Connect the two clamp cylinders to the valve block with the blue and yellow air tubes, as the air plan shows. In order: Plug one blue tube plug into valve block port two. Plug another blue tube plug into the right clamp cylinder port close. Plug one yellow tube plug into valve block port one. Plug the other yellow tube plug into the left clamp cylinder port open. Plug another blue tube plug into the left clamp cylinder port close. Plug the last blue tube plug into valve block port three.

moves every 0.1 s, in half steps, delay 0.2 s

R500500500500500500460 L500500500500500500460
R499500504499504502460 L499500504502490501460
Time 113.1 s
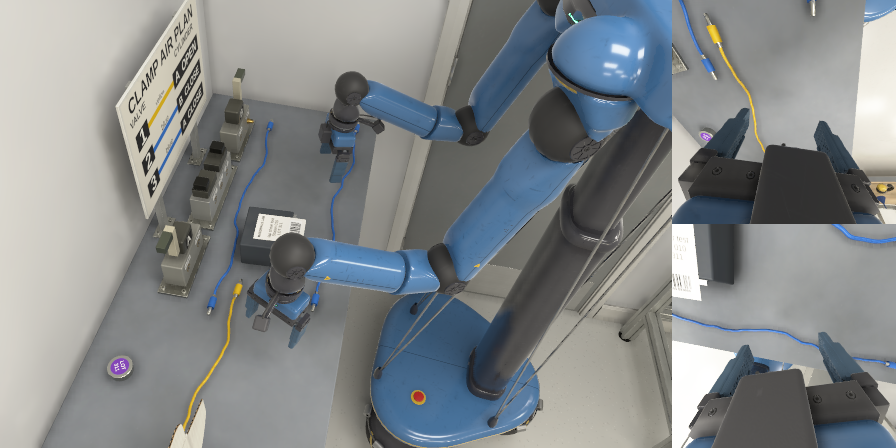C549 R520743509487599496476501597094e603712520 L493743394486599497583510445094e575711413

R498500510499510502460 L496500509505474504460
R495500519499520504500 L493500519508454507500
R492500527497528507460 L491500524510436508460
R491500535495536509465 L488500527512426509465
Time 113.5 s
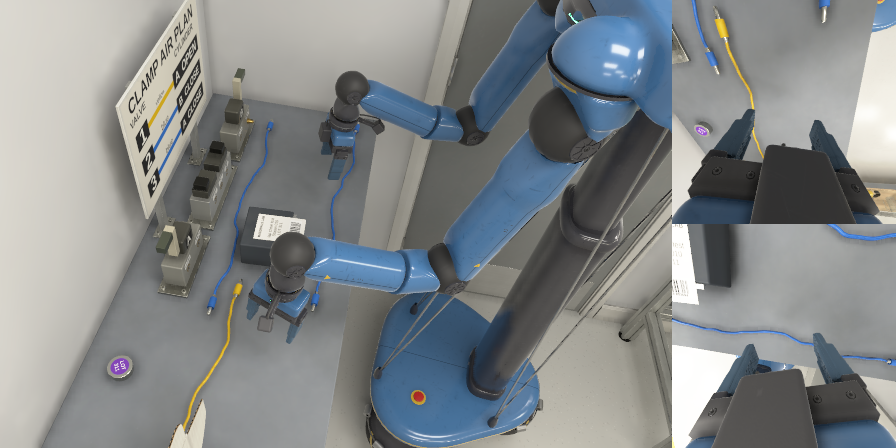C549 R520743511486599496481501598073e603712520 L492743396484599497590513458073e575711413

R489500541495542509500 L487500529514424509500
R488502543495544507500 L487500529516424508500
R488502543495544507500 L487500529516424508500
R490500543495544507500 L488502527517422506500
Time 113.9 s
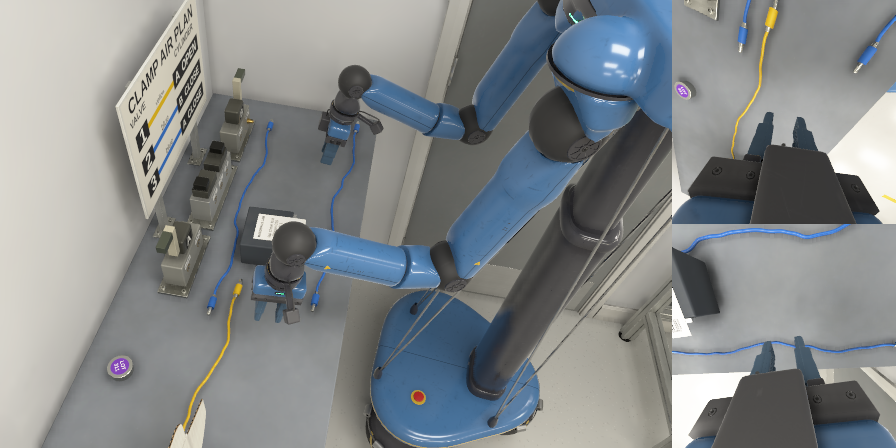C549 R517743519479598498510504599031e605712522 L490743402479598496597521513030e576712415

R490500543493546506500 L488502527519422507500
R490500543493546506500 L487500529519424507500
R488500543493544506500 L489500530519424507500
R489502545493544506500 L489500528519424507500
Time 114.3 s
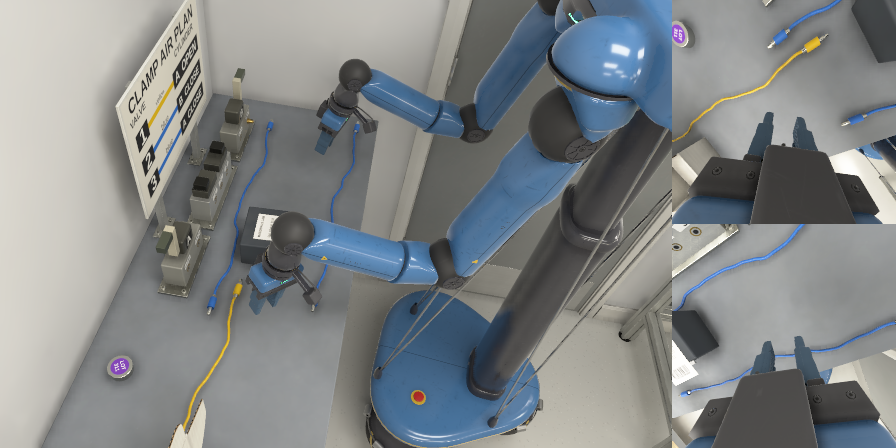C549 R515744527475597501539509592031e606713524 L487744407477597496576521561030e576712416

R489502545494544504500 L489502528519424505500
R490500543494544504500 L487502529519424505500
R490500543494546504500 L488500527520424503500
R492502544493546502500 L489500528520424503500
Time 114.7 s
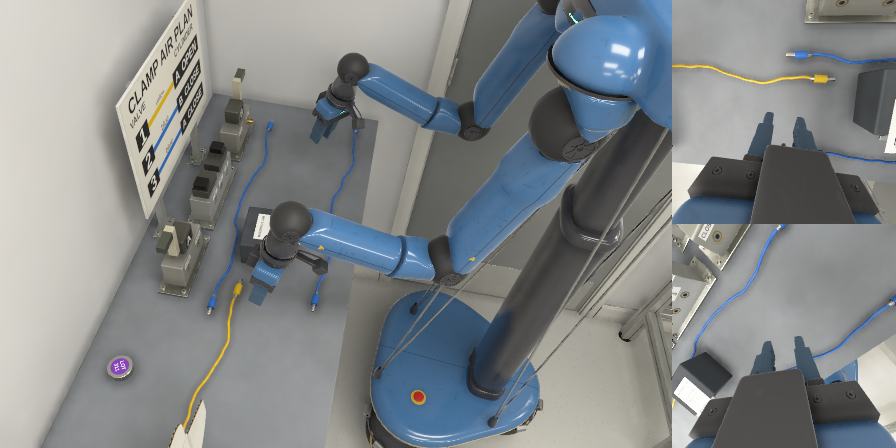C549 R512744538472596506570516570031e605712526 L484744415474597496522510597030e576712418

R492502544493544502500 L489500528520422503500
R490502543495544502500 L489502528520422503500
R492502544495546502500 L489502528520424503500
R492500544496546500500 L489500530519424505500
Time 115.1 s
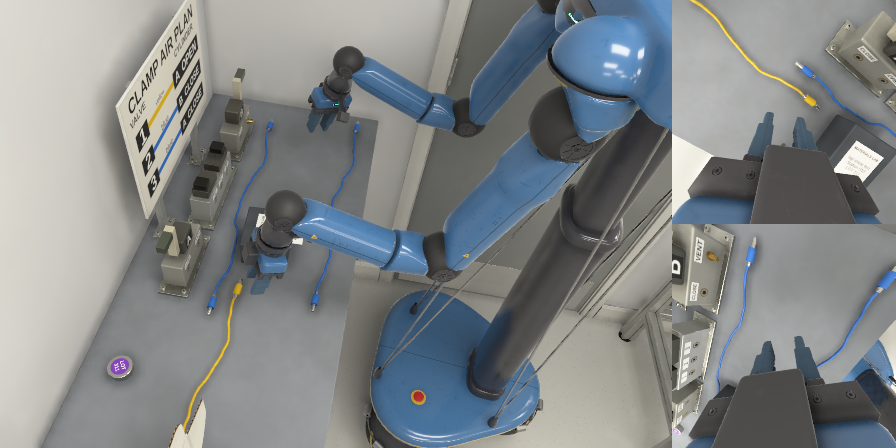C549 R511744547473596510587520545031e602712528 L482744420474597495471497596030e573711420

R492500544497544501500 L489500528518424504500
R493502540497542501500 L489502528518424504500
R493500536497538501500 L489502528518424504500
R495500530497530501500 L492500522516434504500
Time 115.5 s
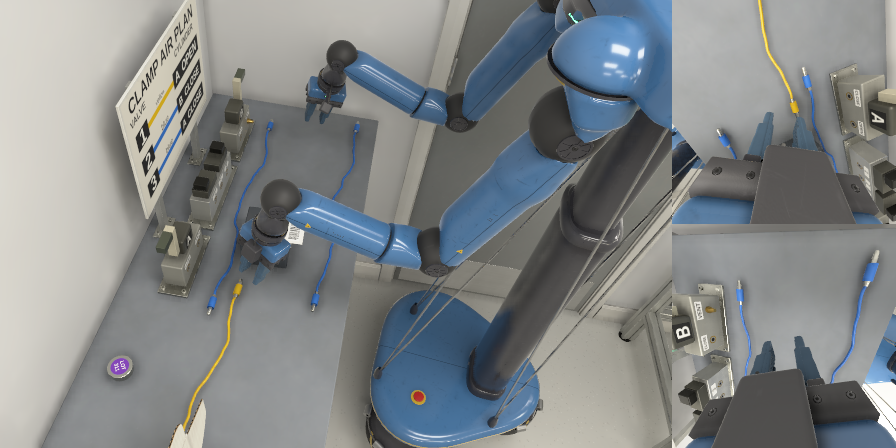C549 R509745558477596516597523507031e598710530 L479745427475597494420483557030e571710422

R499500521499520502500 L494500515510452502500
R500500511500512500500 L498500510506470500500
R501500503500506500500 L498498506504486501500
R500498500500502500500 L499498502502496501500
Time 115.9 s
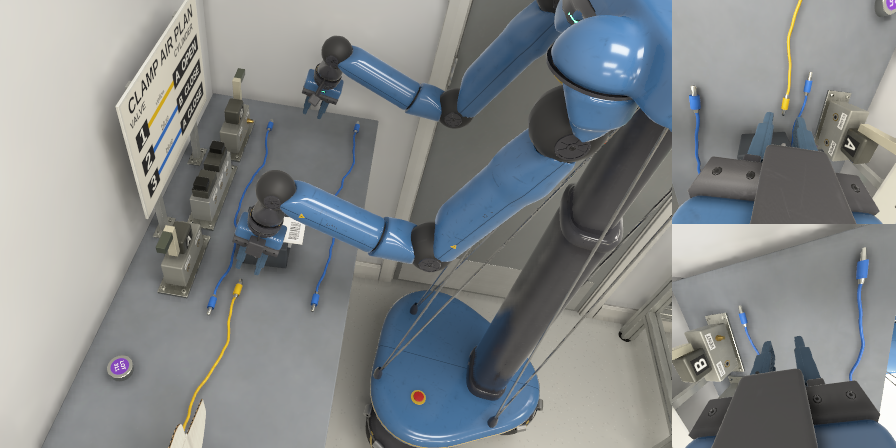C549 R507745563479596519597523488031e595709532 L477745431476597492404477518030e568709424

hold
hold
hold
B502504502
B508514505
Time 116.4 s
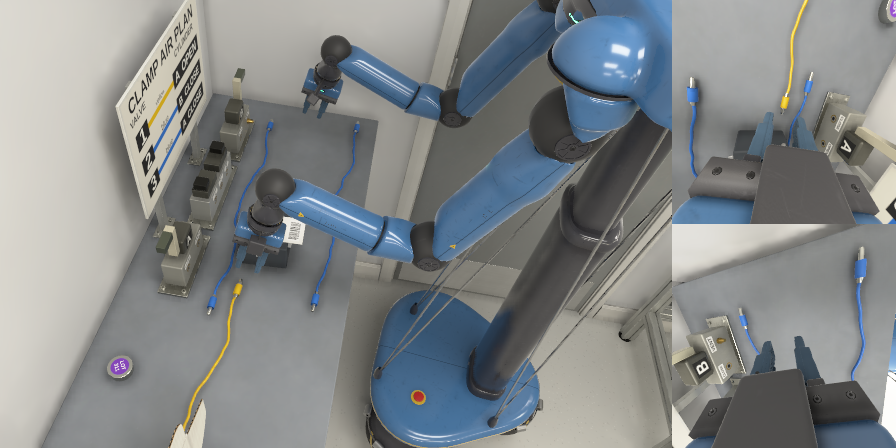C549 R507745564480596519596523486031e594708532 L477745432476597492403477511030e567709424

B516527510
B522538515
B525546518
B527549519
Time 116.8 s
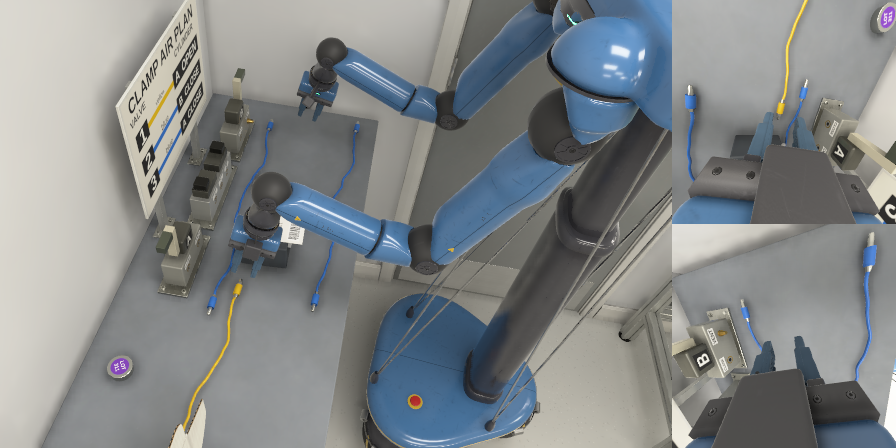C549 R502745558479596518596524487031e588708526 L474744426475597491403476510030e563709418

B526547518
B522539515
B516529511
B509516507
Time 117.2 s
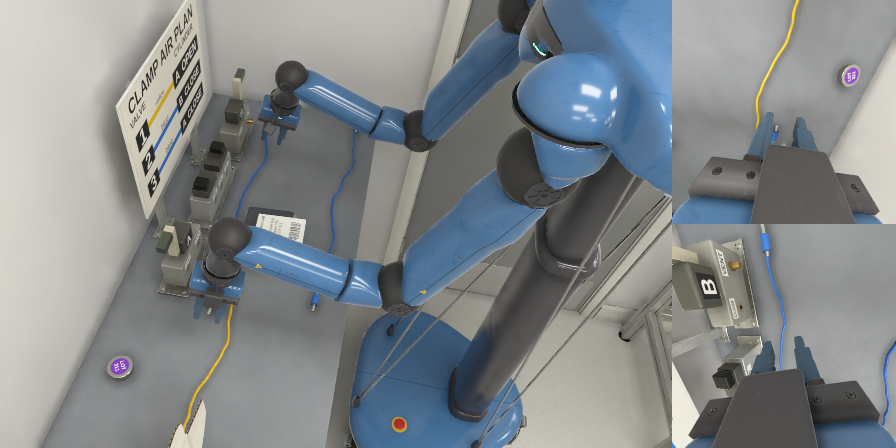C549 R479745531479596518597523493031e569708507 L458746398477597491403477505030e550709397

hold
hold
hold
hold
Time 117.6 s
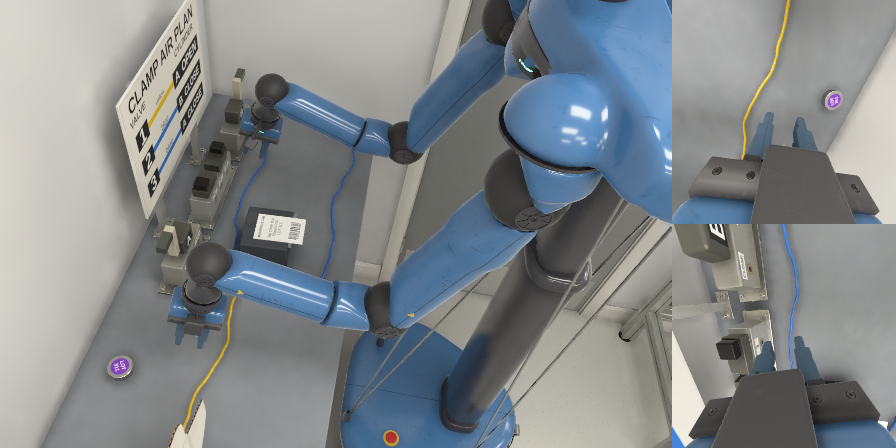C549 R472745521478596518597523495031e561708498 L454746387477597490403477502030e545709388

hold
hold
hold
hold
